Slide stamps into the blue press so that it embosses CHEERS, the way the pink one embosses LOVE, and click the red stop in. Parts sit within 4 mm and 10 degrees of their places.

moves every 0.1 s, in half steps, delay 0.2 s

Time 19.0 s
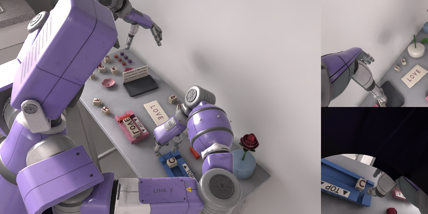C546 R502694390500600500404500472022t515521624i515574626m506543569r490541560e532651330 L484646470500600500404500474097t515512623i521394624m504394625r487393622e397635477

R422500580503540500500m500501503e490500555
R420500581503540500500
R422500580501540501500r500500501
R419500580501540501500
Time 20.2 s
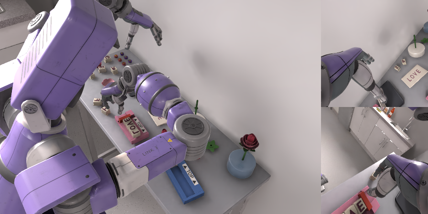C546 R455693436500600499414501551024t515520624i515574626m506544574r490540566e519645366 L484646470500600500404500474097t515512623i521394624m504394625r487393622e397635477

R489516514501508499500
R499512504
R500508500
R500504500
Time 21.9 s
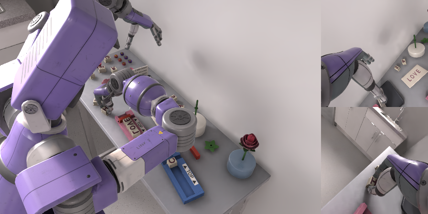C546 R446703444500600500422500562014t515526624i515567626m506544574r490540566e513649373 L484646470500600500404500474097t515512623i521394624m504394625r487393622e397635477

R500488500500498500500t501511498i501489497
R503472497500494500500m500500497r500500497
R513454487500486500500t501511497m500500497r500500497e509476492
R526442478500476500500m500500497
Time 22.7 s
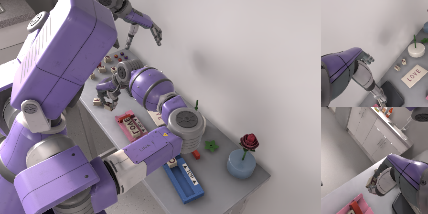C546 R455690436500600501410500544012t515527624i515565625m507544568r490540559e519645366 L484646470500600500404500474097t515512623i521394624m504394625r487393622e397635477

R577490427499460499500m500500497r500501498e532506441
R578494429500460500500e527506442
R581500426497460500500e525510442
R583502424497460500500m500501498r500501499e520506446
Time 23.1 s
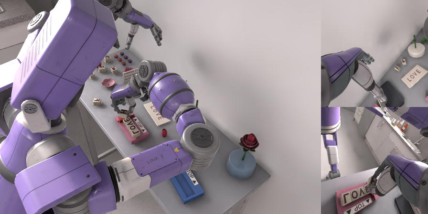C546 R472687421500600501401499517012t515527624i515565625m507544564r490542557e526647354 L484646470500600500404500474097t515512623i521394624m504394625r487393622e397635477

R578502426499460499500e517504449
R581502426499460499500e516500448
R580504427499460499500
R578506429499462499500
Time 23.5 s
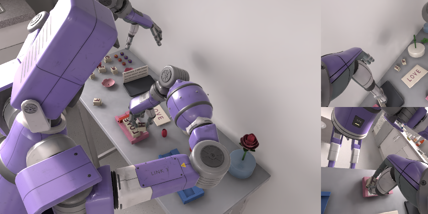C546 R489687406499600501401500488013t515527624i515565625m507545562r490542556e530648342 L484646470500600500404500474097t515512623i521394624m504394625r487393622e397635477

R574514433499464499500
R564524440499466499500
R543528461497476500500e503502477
R521524482497488500500e500504492
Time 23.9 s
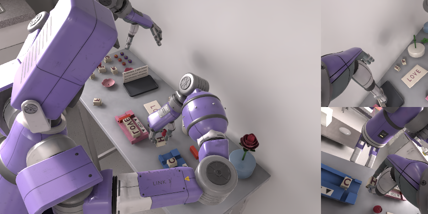C546 R503689393499600501406500465013t515527624i515565625m507545562r490542556e531649335 L484646470500600500404500474097t515512623i521394624m504394625r487393622e397635477

R507518493e500504497
R503510497500498497500e500504500
R501504499
hold
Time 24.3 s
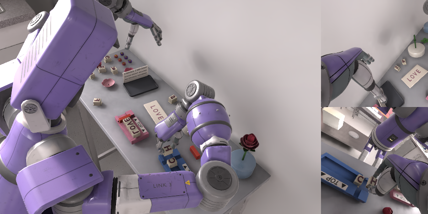C546 R507693389499600500410500457013t515527624i515565625m507545562r490542556e532651331 L484646470500600500404500474097t515512623i521394624m504394625r487393622e397635477

hold
R499506501499500501500
R497512503
R499520501499500501500
R499524501
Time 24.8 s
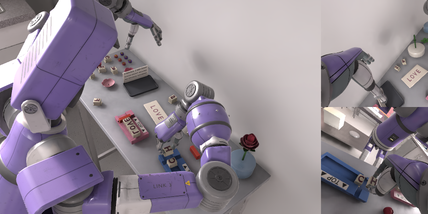C546 R507694389499600500410499457013t515527624i515565625m507545562r490542556e532652332 L484646470500600500404500474097t515512623i521394624m504394625r487393622e397635477

R500522500
R501516499
R503512494
R506508489
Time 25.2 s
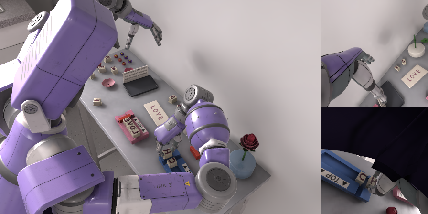C546 R507698389499600500410499457013t515527624i515565625m507545562r490542556e531654332 L484646470500600500404500474097t515512623i521394624m504394625r487393622e397635477

R510504482
R512500475
R513500470
R513500473
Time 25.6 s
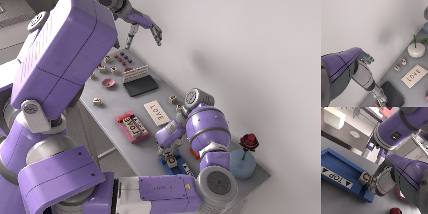C546 R508700387499600500410499457013t515527624i515565625m507545562r490542556e532654330 L484646470500600500404500474097t515512623i521394624m504394625r487393622e397635477

R510500482
R506500489
hold
hold
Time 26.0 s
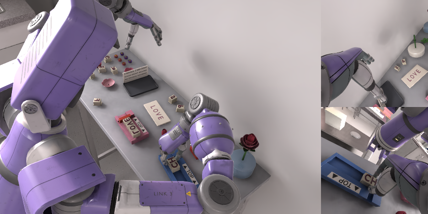C546 R510700382499600500410499457013t515527624i515565625m507545562r490542556e532654325 L484646470500600500404500474097t515512623i521394624m504394625r487393622e397635477

hold
Lm500501500
Li498500500m500515500r500508501
Li496500500m500547485r500538496
Li495500500m501554465r502562471
Lm502540454r502552450
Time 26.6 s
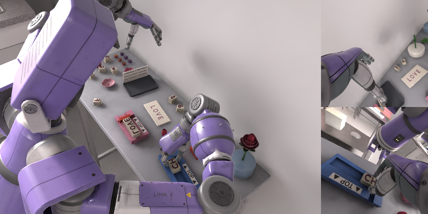C546 R511700381499600500410499457013t515527624i515565625m507545562r490542556e532654324 L484646470500600500404500474097t515512623i520394624m504405625r488400622e397635477

Li498500500m502516466r503525455
Lr501504475
hold
Lm500500498r500499496
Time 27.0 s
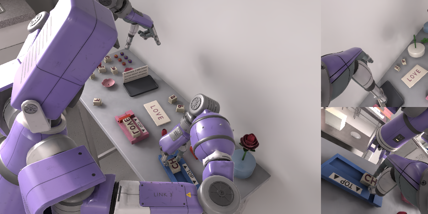C546 R511700381499600500410499457013t515527624i515565625m507545562r490542556e532654324 L484646470500600500404500474072t515512623i516396624m506455580r490460576e397635477

Rt501505499i501495499 L496504504t500495501i500505501m500500499r500500498
Rt499500500i500499500 L487512510t500489502i500511502
R500492500501502499500t500499500i500501500 L470528524t500488501i500511501
R500480500501504499500t500498500i500501500e501486496 L449548542t500488500i500513500
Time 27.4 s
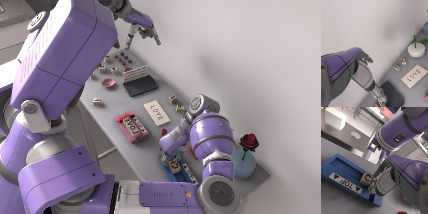C546 R511700381499600500410499457013t515527624i516566625m507545562r490542556e532654324 L484647471500600500404500473067t515509624i515398625m506456574r490460566e396636477

R503472497500510500500t500498500i500502500e503478492 L433562555t500490500i500511500
R510470493500518500500t500498500i500503500e503480480 L426568559t500489500i500512500
R524472482500532500500t500495500i500506500m500499504r500499504 L426570556t500488500i500512500
R543468469500550500500i500505500m500498507r500499505 L427570557t500490500i500512500
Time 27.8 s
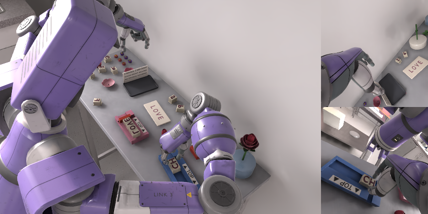C546 R511696381499600500408499461017t515524624i515568625m507545562r490542556e533651322 L472657480500600500404500473044t515494625i515415625m506456574r490460566e379641475

R554468461500564500500m500499509r500499505 L426570559t500491500i500505500
R557470458499568501500r500499505 L426570559t500497500
R560472458497568500500m499500504r500499505 L426570559t500491499i501512498m500500499r500500499
R558474459499568499500e479482422 L426568559t500500499i500503500m500501500r500499500
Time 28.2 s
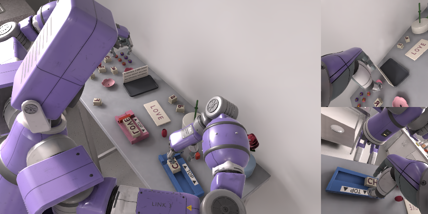C546 R520689375500600500400500498023t515520624i515573625m507543571r490541561e531649306 L457672492500600500404500474026t515481625i515426626m506456574r490460566e362642468

R560474458500568500500i499501500m500500502e477480425 L426570559t500495499i500504499m500501500r500499500
R558474457500566500500r500500501e475480432 L429572556t499500500i499496500m500500501r500500501
R560474458500566500500 L440568548t500500501r500501500
R558472459499566499500 L462554532i499497501
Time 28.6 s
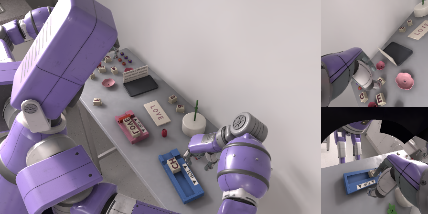C546 R533684366499600500411499546024t515520624i515574625m506543574r490540566e527645291 L441686504500600500404500474018t515477624i516432625m506457574r490459566e353640463

R554476461499562499500 L483536514
R548480464500554500500 L494520506
R538484473500540500500
R524488485501522499500
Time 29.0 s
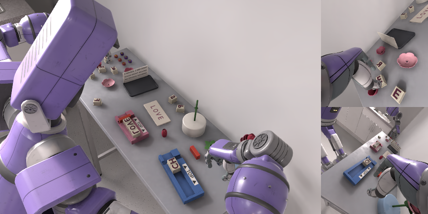C546 R543679359499600499437500578024t515520624i515575625m506543574r490540566e523643282 L434696509500600500404500474021t515478625i515428625m506457575r490460566e351640462

R511494492500510500500
hold
hold
hold
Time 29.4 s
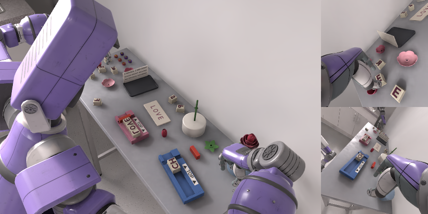C546 R549676355499600500454500589024t515520624i515575625m506543574r490540566e520643278 L434697510500600500404500474021t515478625i515428626m506457575r490460566e351640462

L497508500
L494516500
L494524500
L496526501t500495500i500504500
L499524501t500493500i500506500
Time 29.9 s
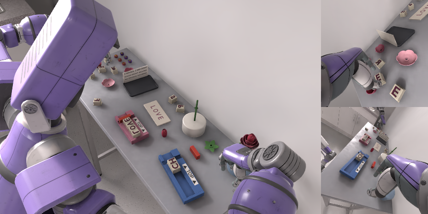C546 R549676355499600500454500589024t515520624i515575625m506543574r490540566e520643278 L433699509500600500404500474021t515478625i515428626m506457575r490460566e351640462

L500516500i500506500
Lt500494500i500506500
Lt500497499i500504499
Lt500493498i501508498m500500498r500499499
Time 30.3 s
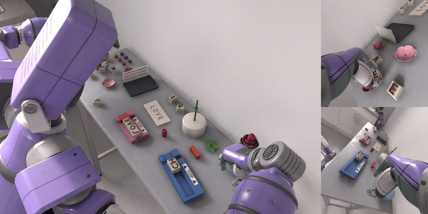C546 R549676355499600500454500589024t515520624i515575625m506543574r490540566e520643278 L433703510500600500404500474014t515473625i515433626m506457575r490460566e351640462

L500500500t501488496i502512496m500500497r500500497
L500488500501502501500m500500497
L503474497501508501500t501488497m500500497r500500497
L510458485500520500500m500500497r500500497
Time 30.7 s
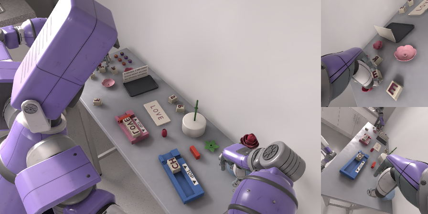C546 R549676355499600500454500589024t515520624i515575625m506543574r490540566e520643278 L433703509500600500404500474013t515472624i515434625m507456572r490460564e351640462

L520450469500532500500m500500497r500500497
L533454448500544500500
L543466430500552500500m500500497r500499497
L549480418499556501500
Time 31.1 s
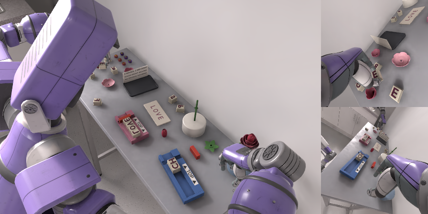C546 R549676355499600500454500589024t515520624i515575625m506543574r490540566e520643278 L436694505500600501400500490013t515472624i515434625m507456569r490460560e352640462

L550488417499558501500m500500497r500499497
L550494417499558499500
L552498413499560499500m500500497r500499499
L549500416499558501500e555516527
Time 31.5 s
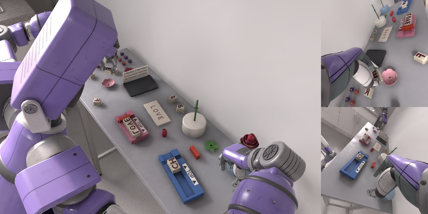C546 R549676355499600500454500589024t515520624i515575625m506543574r490540566e520643278 L446690488500600501405499532013t515472624i515434625m507456565r490459557e357642466

L550500417499558501500e566514527
L552498416500558500500m500499499r500499499e573512526
L552500413500558500500
L552500413500558500500
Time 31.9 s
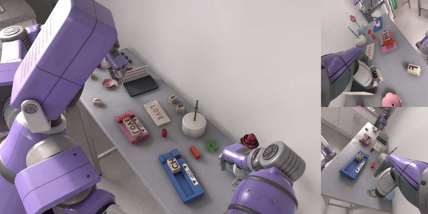C546 R549676355499600500454500589024t515520624i515575625m506543574r490540566e520643278 L458690468500600500430499572013t515472624i515434625m507456563r490458556e373647473

L550500414497558500500
L550500417497558500500
L550500417500558500500e605508504
L552500416500558500500
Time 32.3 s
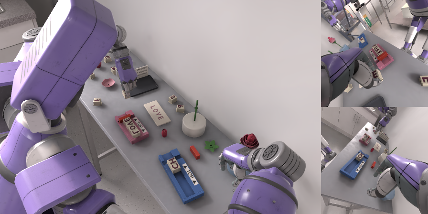C546 R549676355499600499454500589024t515520624i515575625m506543574r490540566e520643278 L469690450500600500467500594013t515472624i515434625m507455562r490457556e393651476

L552500416500556500500
L552500413500558500500
L550500414500558500500
L549500416500558500500e616498456
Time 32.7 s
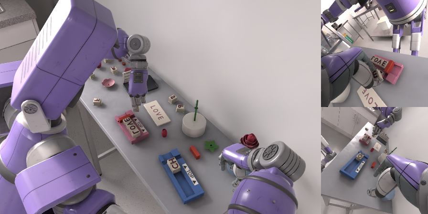C546 R549676355499600499454500589024t515520624i515575625m506543574r490540566e520643278 L479690435500600500503500600013t515472624i515434625m507455562r490457556e410652475

L552500413499558499500e615494446
L550500414499558499500e612494434
L549500416500558500500e607496423
L552500413500558500500e603482413
